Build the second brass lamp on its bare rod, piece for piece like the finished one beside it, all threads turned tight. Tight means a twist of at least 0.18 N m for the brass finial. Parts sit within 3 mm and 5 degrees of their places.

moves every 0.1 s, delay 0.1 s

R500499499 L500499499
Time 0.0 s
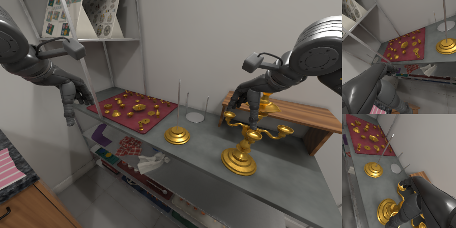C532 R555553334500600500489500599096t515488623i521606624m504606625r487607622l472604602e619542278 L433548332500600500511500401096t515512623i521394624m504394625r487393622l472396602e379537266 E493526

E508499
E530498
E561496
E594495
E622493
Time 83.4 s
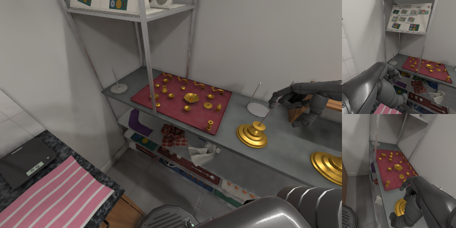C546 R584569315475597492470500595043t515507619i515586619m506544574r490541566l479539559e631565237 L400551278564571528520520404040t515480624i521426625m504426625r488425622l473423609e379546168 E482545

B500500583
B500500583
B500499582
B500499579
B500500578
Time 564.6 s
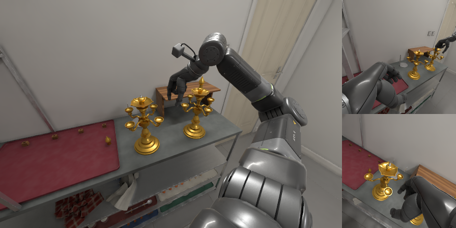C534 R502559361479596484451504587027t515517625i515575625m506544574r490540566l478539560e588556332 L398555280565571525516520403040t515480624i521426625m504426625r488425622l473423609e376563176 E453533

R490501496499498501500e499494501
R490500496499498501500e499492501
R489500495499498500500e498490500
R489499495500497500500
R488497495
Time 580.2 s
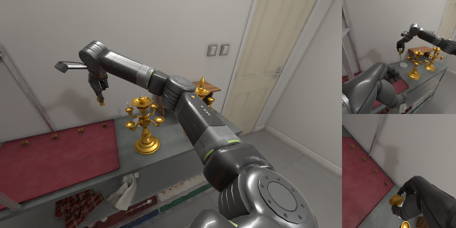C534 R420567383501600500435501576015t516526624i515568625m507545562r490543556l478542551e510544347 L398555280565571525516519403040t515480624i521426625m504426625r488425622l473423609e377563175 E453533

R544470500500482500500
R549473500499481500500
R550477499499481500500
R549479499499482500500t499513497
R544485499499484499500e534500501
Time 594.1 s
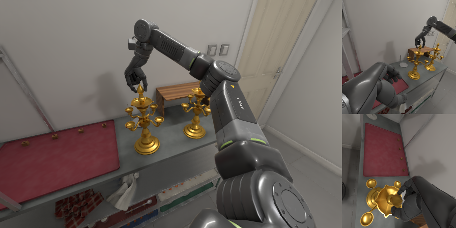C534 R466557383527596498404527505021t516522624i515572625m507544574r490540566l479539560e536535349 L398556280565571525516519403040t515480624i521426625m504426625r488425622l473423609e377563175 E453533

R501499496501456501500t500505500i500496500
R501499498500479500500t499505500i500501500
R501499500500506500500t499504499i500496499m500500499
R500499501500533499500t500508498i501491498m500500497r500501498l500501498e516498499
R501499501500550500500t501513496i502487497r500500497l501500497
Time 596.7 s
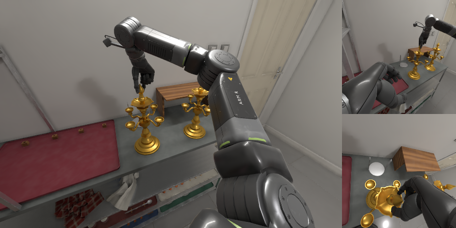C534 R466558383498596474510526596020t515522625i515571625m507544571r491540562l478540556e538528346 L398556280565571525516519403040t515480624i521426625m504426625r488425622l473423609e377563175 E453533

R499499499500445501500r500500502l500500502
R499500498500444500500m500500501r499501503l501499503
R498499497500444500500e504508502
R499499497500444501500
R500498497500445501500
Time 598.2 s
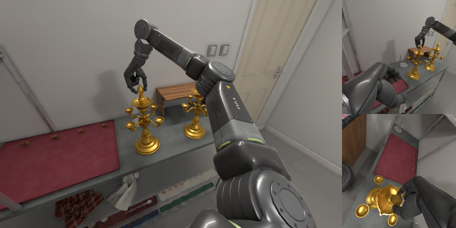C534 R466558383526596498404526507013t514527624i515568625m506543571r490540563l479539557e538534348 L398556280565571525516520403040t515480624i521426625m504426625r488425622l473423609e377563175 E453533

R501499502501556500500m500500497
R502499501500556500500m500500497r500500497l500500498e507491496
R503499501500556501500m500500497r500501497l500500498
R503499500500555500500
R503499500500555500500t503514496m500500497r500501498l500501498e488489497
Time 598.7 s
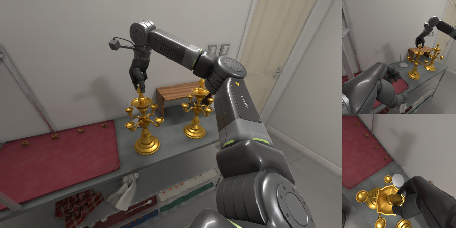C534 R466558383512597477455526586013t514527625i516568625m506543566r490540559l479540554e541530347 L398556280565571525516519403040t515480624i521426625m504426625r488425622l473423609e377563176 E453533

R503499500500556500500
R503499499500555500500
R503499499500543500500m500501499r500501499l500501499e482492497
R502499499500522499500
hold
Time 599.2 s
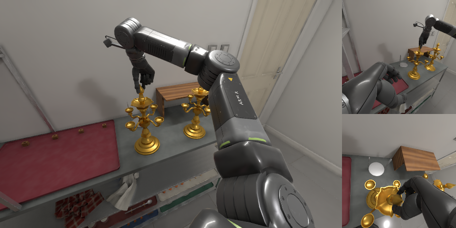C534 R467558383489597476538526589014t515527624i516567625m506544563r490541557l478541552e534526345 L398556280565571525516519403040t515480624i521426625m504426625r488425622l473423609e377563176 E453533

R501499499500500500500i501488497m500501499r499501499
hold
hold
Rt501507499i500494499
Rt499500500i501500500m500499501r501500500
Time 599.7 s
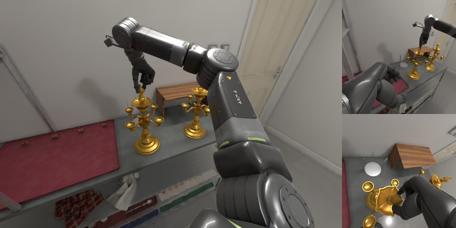C534 R467558383489597476540526588016t514526625i516569626m506545563r490542556l478542551e534526345 L398556280565571525516520403040t515480624i521426625m504426625r488425622l473423609e377563176 E453533

Rt500499500i501501500
Rt500499500i500502500
Rt500498500i500502500
Rt500498500i500502500
Rt500497500
Rm500500503r500498502l500499502
Ri499501500m500500506r499499504l501498503
Rm500499507l501498505
R500498500500488500500m500500506r500499506l501499504
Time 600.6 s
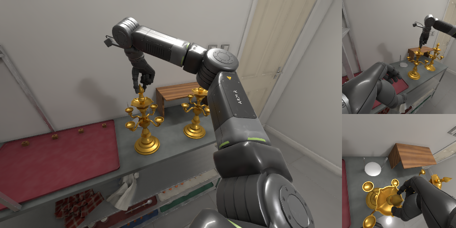C534 R467558383489597476540526588021t514522625i516572626m506544567r490541559l478540554e534526345 L398556280565571525516519403040t515480624i521426625m504426625r488425622l473423609e377563175 E453533

R499499500500466500500m500500505r500499505l500500503
R499499499500451500500m500500502r500500504l500500503
R499499499500446500500m500500502r500500502e519508502
R499499499500445501500r500500502
R498499498500445501500l500500501
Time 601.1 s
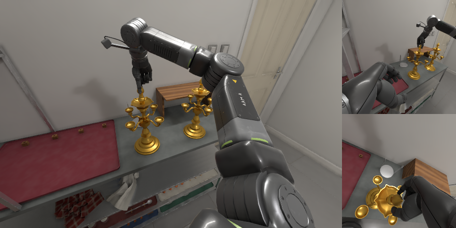C534 R466558383508596475472526592021t514522625i515572626m506543573r490540565l479539559e541530347 L398556280565571525516520403040t515480624i521426625m504426625r488425622l473423609e377563175 E453533

R498499498500444500500m500500501
R499498497500444500500e497508503
R500499497500445500500
R501499496500445501500
R501499496500444501500t501506500i500494500e483503501
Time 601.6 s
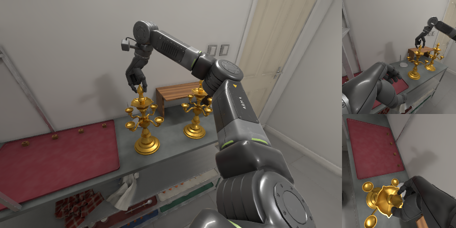C534 R466558383526596493407527525021t514522625i515572626m506543574r490540566l478539559e538535348 L398556280565571525516519403040t515480624i521426625m504426625r488425622l473423609e377563175 E453533

R501499496500443500500e476498499
R501499497500456500500t501506500i500494500e478500499
R500499498500479500500t500502499i500496499
R501498500500507500500t499507498i501492498m500500498r500500498l501500499
R501498501501533500500t499512496i502488496m500500497r500500497l501500497
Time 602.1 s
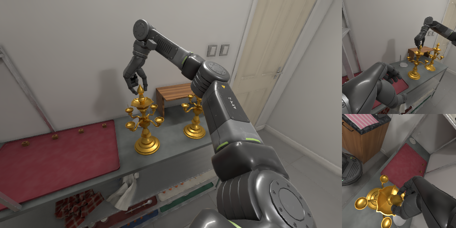C534 R466558383524597511412526460015t516525625i515568626m506543574r490540566l478539559e532535349 L398556280565571525516519403040t515480624i521426625m504426625r488425622l473423609e377563175 E453533

R501498502501550500500t500514496i502487496m500500497e524498499
R501498502500556500500m500500497r500500497l501500497
R501498502500556501500m500500497r500500497
R502498502500555501500i501486497m500500497l500500498e513492497
R502498501500556500500i501487497m500500497r500500497l500500498
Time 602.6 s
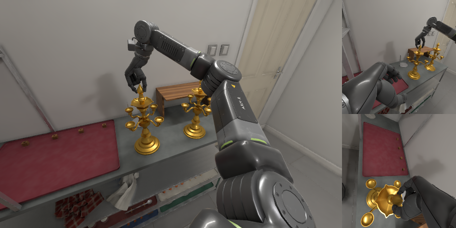C534 R466558383523596488414526544014t515527624i516567625m506543569r490540561l479539555e542533348 L398556280565571525516519403040t515480624i521426625m504426625r488425622l473423609e377563175 E453533

R502498501500555500500
R503498501501555500500m500500497r500501497l500501498
R503498500500556500500e489487496
R503498500500556500500t502513497m500500497r500501498l500501498
R504498499500556499500
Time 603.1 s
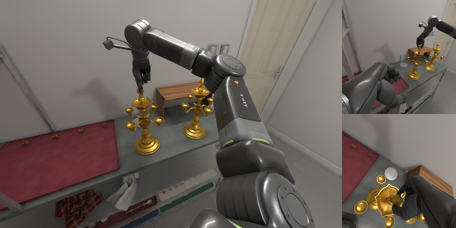C534 R466558383501596474493526596014t515527624i516567626m507543565r490541558l479540553e538528346 L398556280565571525516519403040t515480624i521426625m504426625r488425622l473423609e377563175 E453533

R503498499500543499500t501507499i501493499m500500499
R502498499500522500500t499500500i500501500m500500501r500500501l500500501
R502498499500506500500t500499500
Rt501499500i500502500
R501499499t500498500i500502500m500500501
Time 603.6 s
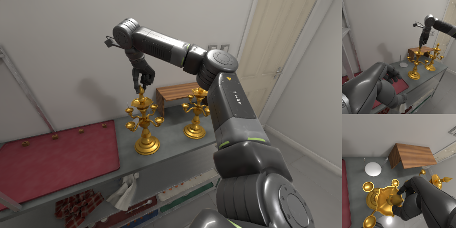C534 R467558383489597476540526588016t514525624i516569626m507543565r490541558l478541553e534526346 L398556280565571525516519403040t515480624i521426625m504426625r488425622l473423609e377563175 E453533

Ri500502500
Ri500502500
Rt500499500m500500503r500500502l500500502
Rm500500506r500498503l500500503
Rm500500506r500499506l500500503
R500499499500488500500m500500505l501498504e505499499
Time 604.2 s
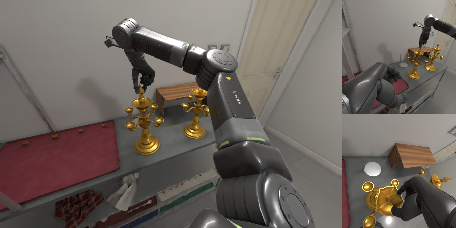C534 R467558383490597476540526588019t514523624i516572626m507543570r491540561l478541555e533526346 L398556280565571525516519403040t515480624i521426625m504426625r488425622l473423609e377563175 E453533

R499499499500466500500m500500503
R499499499500450500500i499500500r500500502l501499503
R499499499500445501500t500499500m500500501r500501501e518510504
R499499499500445501500l500500501
R498499498500444501500
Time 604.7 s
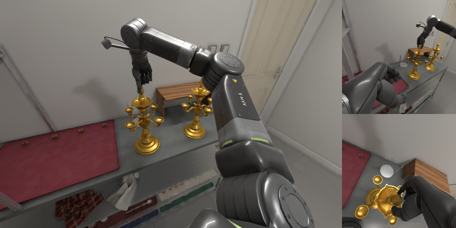C534 R466558383508596475472526592020t514522624i515572626m507543574r491540565l479539559e541530347 L398556280565571525516520403040t515480624i521426625m504426625r488425622l473423609e377563175 E453533

R498499498500444500500r499500501e502509503
R499498498500445500500
R500498496500445501500
R501499496500444501500
R501499497501445500500t500505500i500493500e482502501
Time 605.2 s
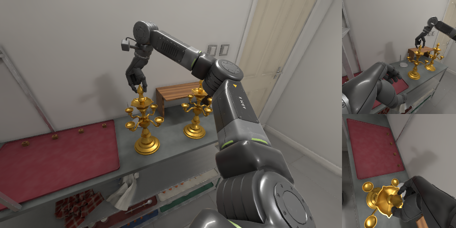C534 R466558383525596493407526524020t514522624i515572626m507543574r490540566l479539559e538535348 L398556280565571525516519403040t515480624i521426625m504426625r488425622l473423609e377563175 E453533

R501499497501445500500
R501499496500457500500t500505500i500493499
R501499497500478500500t501504500i501498499
R501499499500506500500t500505499i501492498r500500499
R501499501500533500500t501510497i502488497m500500498r500500497l500501498e516498500
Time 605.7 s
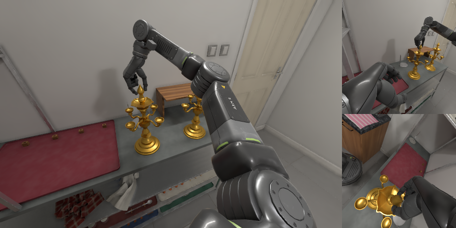C534 R466558382524597511412526460015t515525625i515568626m507543574r490540566l479539559e532535349 L398556280565571525516519403040t515480624i521426625m504426625r488425622l473423609e377563175 E453533

R501499502500549500500t501514496i502484496m500500497l501500497
R502499502500555500500m500500497r500500497l501500497
R502499502500557500500m500500497r500500497l501501498e518494497
R502498502501557500500t503512497m500500497r500500497l501500498
R503498501501556500500m500500497r500500497l500500498
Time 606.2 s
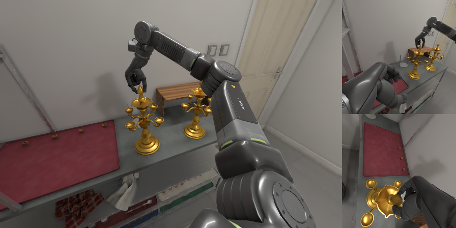C534 R466558383524596487414527544014t514526624i515567626m507543570r490540562l479540556e541532347 L398556280565571525516519403040t515480624i521426625m504426625r488425622l473423609e377563175 E453533

R503499501501555500500
R503499500500555500500m500500497r500501497l500500498e495488496
R503498499500556500500
R503498499500556500500t501513497m500500497r500501498l500501498
R503499498500555500500
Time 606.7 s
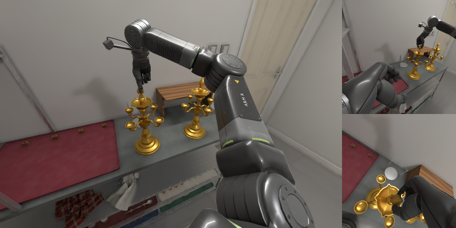C534 R466558383502596474493527596014t515526624i515567626m507543566r490541558l479540553e538528346 L398556280565571525516519403040t515480624i521426625m504426625r488425622l473423609e377563175 E453533

R503499498501543500500e482491497
R502498498501522499500t502513497m500501499r500501499l500501499
R501498499500506500500
hold
Rm500501499r500501499
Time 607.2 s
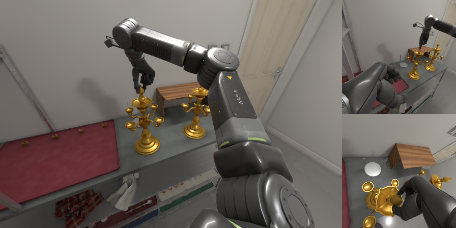C534 R467558383489597476540526588014t515526624i515566626m507544563r490542557l478541551e534525345 L398556280565571525516519403040t515480624i521426625m504426625r488425622l473423609e377563175 E453533

Rt501507499i501493499
Rt499500500i500501500m500499500r500499500
Rt500499500m500499501r500499501
Rt500499500i500501500
Rt500498500i500502500
Rt500497500i500502500
Ri500503500
Rt500499500m500500504r500500502l500499503
Rm500500506r500499506
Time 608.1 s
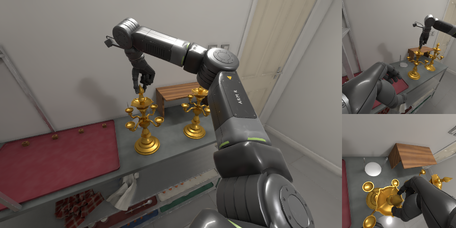C534 R467558383489597476540526588021t514522624i515572626m507544565r490541557l478541552e534525345 L398556280565571525516519403040t515480624i521426625m504426625r488425622l473423609e377563175 E453533

Rt501500500m500500506l501498504
R500499499500488500500m499500506r500500503l501499504
R499499499500466500500m499499504r500500502l501499504
R499499499500451500500m500500502r500500502l500500504
R499499499500445500500m500500502l500500502e517509503
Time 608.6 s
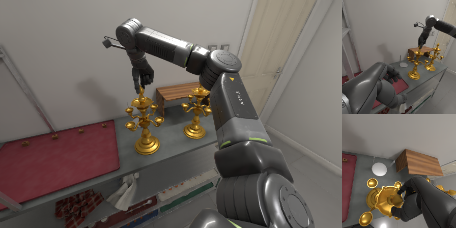C534 R466558383500596474501526596021t515522624i515572626m506543573r490540564l479539558e538528346 L398556280565571525516520403040t515480624i521426625m504426625r488425622l473423609e377563176 E453533

R499499499500444500500r500500502
R499499498500445500500
R499499498500445501500e504509503
R499498497500445501500
R500499497500444501500
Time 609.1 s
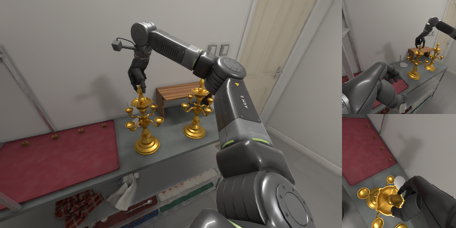C534 R466558383523596486418527551021t515522624i515572626m506543574r490540566l478539559e541532348 L398556280565571525516519403040t515480624i521426625m504426625r488425622l473423609e377563175 E453533

R500499496500445500500
R501499496500444500500t500505500i500492499e481501501
R500499496501444500500
R501498497501457501500t500505500
R501499498500479500500t500499500i501498500
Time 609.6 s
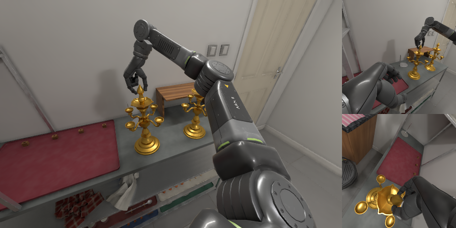C534 R466558382524597510411526463016t515525625i515568626m506543574r490540566l478539559e532534348 L398556280565571525516519403040t515480624i521426625m504426625r488425622l473423609e377563175 E453533

R501499500500506500500t500506499i501495499m500500499
R501499501500533500500t500510497i502489497m500500497r500500497l500500498
R502499501500549500500t501514496i502487496l501500497e523499500
R502499502500555500500t502513497m500500497r500500497
R502499502500556500500m500500497r500500497l501501497e518493497
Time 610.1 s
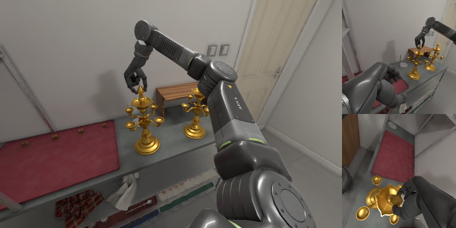C534 R466558383526596495405527516014t514527624i516567625m506543571r490540563l479539557e539534348 L398556280565571525516519403040t515480624i521426625m504426625r488425622l473423609e377563175 E453533

R502498501500556500500i501486497m500500497
R502498501501556500500t503512497m500500497r500500497l500500498
R502499500501556500500m500500497r500500497l500500498
R503499500501556500500t502510498i501488497m500500497l500500498e495488496
R503499500500555500500t502509498i501490497m500500497r499501498l500501498
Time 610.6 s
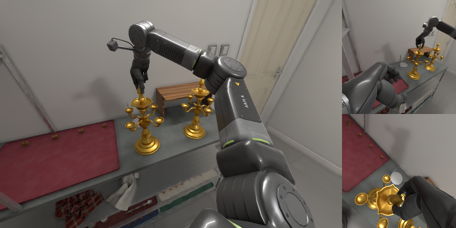C534 R466559383510597476464526590014t515526624i515567626m506543566r491540558l479540553e541530347 L398556280565571525516519403040t515480624i521426625m504426625r488425622l473423609e377563175 E453533

R503499499500555500500t502508499i501491498
R503499498500556500500t501505499i500494499m500501499l500501499e479489496
R502499498500544500500t500503500i500497500
R501498499500523500500t500501500i500499500m500500501r501499500l500499501
R501499499t500499500i501500500l500499501
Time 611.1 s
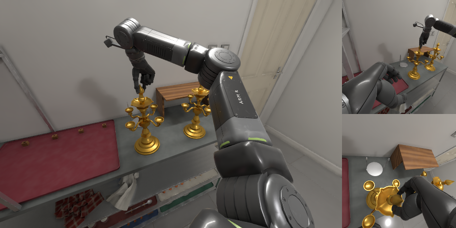C534 R467558383489596476539526588016t514525625i515568626m506544564r490541557l478541552e534525345 L398556280565571525516519403040t515480624i521426625m504426625r488425622l473423609e377563176 E453533

Rt501499500i501501500
Rt501498500i500502500
Rt501497500i500502500
hold
Rt500499500i500502500m500500503r499500503l501500502
Rm500500506l500500503
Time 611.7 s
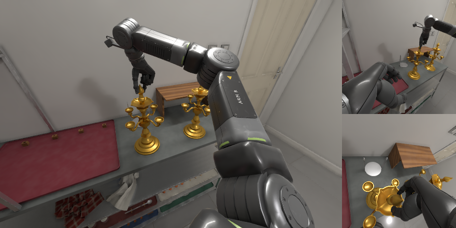C534 R467558383489596476540526588020t515522625i515571626m506543565r491540558l478540553e534525345 L398556280565571525516519403040t515480624i521426625m504426625r488425622l473423609e377563175 E453533

Rm500500506r500499503l500499503
R500499499500488500500m500500505r500501504l500500502
R499499500500466500500m500500502l500500502
R499499500500451500500m500500502r500501503e518507503
R499499499500446500500m500500502r500500502l500500502
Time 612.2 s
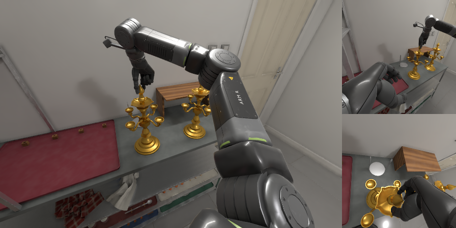C534 R466558383498596474510526596021t515522625i515572626m507543572r490541563l478540557e538527346 L398556280565571525516519403040t515480624i521426625m504426625r488425622l473423609e377563176 E453533

R499498498500445501500r500500502
R499499498500444501500
R499499498501444500500r500500501l501500501e505508502
R499499497501444500500
R499498496500445500500
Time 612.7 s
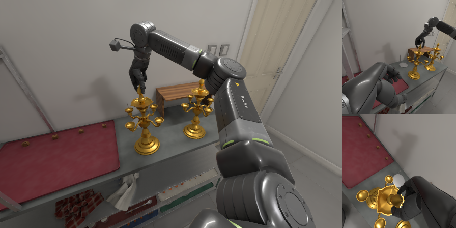C534 R466559383521596484424527559021t515522625i515573626m507543574r490541566l478540559e541532347 L398556280565571525516519403040t515480624i521426625m504426625r488425622l473423609e377563175 E453533

R500498496500445500500l500499501
R501499497500445501500t500506500i500493500e482503502
R501500497500444501500
R501499497500456500500t500505500i500493500
R501499497500478500500i501494499
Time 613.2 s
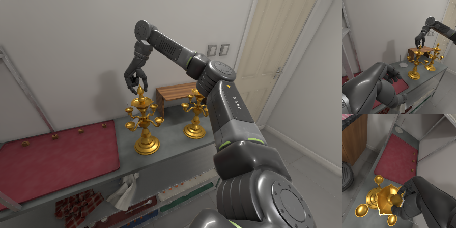C534 R466559383524597509409526468015t516525625i515569626m507543574r490540566l478539560e532535348 L398556280565571525516519403040t515480624i521426625m504426625r488425622l473423609e377563175 E453533

R501499499500506500500t500507498i501491497m500500499r500500499l500501499
R501499501500533500500t500512496i502487496m500500497r500500497l501500497
R502498502500550500500t500513497l501501497e523496499
R502498502500555500500t501514497i501487497m500500497r500500497
R501498501500556500500t502513497m500500497r500500497l501500497
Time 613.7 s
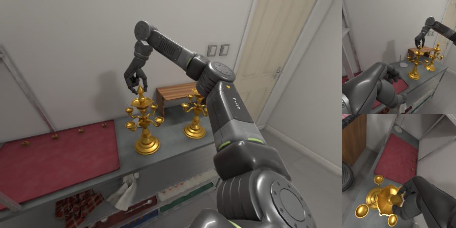C534 R466559383526596498404526506013t515527624i516567626m507543571r490540563l479539557e539534348 L398556280565571525516519403040t515480624i521426625m504426625r488425622l473423609e377563175 E453533

R501498502501556500500i502485496m500500497l500500498e511493497
R502498502501556500500m500500497r500500497l500500498
R503498501501556500500m500500497r500500497l500500498e501489496
R503498500500556500500
R503498500500557500500m500500497r500501497l500501498
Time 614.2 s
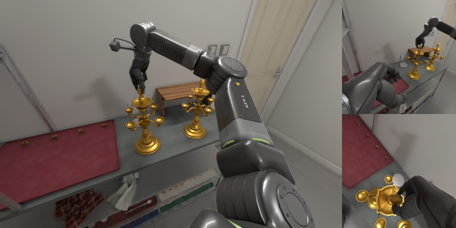C534 R466559383513596477455526585013t515527624i516567626m507543567r491540559l479540554e541529347 L398556280565571525516519403040t515480624i521426625m504426625r488425622l473423609e377563175 E453533

R503498499500555500500e484488496
R503498499501555500500
R503498499501543500500i501486496m500501498r499501499l500501499
R502498499500521500500
R501498499500506500500
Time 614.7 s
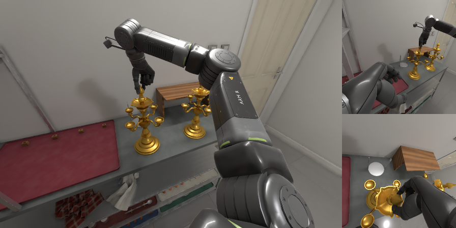C534 R467559383490597476538526589014t515526624i515567626m507544563r490542557l478541552e534526345 L398556280565571525516519403040t515480624i521426625m504426625r488425622l473423609e377563175 E453533

Rm500501500r500502499
hold
Rt501507499i501493499r500501500
Rt499500500i500499500m500499500r500499500
Rt500499500i500501500
Rt500499500i500501500r500499500
Rt500498500i500502500
Rt500497500i500502500
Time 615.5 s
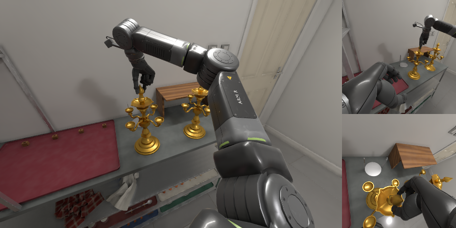C534 R467558383489597476540526588019t515523625i515570626m507544563r490542556l478541551e534526345 L398556280565571525516519403040t515480624i521426625m504426625r488425622l473423609e377563175 E453533

Rt500496500i500503500
Rt500498500m500500504r500500503l500499503
Rm500500506r500499503
Rt500501500m500500506r500499507
Rm499500506l501498503
Ri500500499m500500502l501498503
